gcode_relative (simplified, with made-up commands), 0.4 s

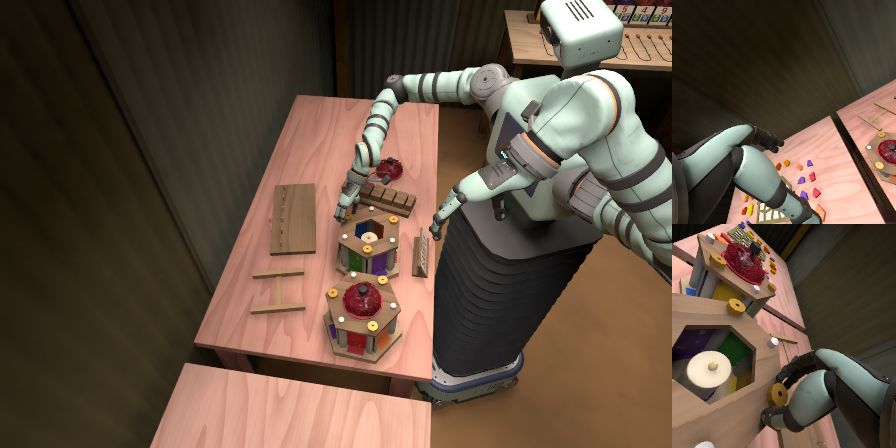R 468 -161 1020, -1 -2 -100, 86 52 -1, 35, tips 13 15 105, 20 63 105, 5 63 105. L 421 342 1529, 0 0 -100, -100 0 0, 81, tips 13 10 103, 18 -89 104, 3 -90 105. Base. Camera 685 683 1987, -13 -64 -76, -97 24 -3

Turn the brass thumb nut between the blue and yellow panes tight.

T1 G91 G1 X0.8 Y-1.1 Z-0.1 A0.0 B0.0 C44.3 S35.0
T2 G91 G1 X0.4 Y0.0 Z-0.1
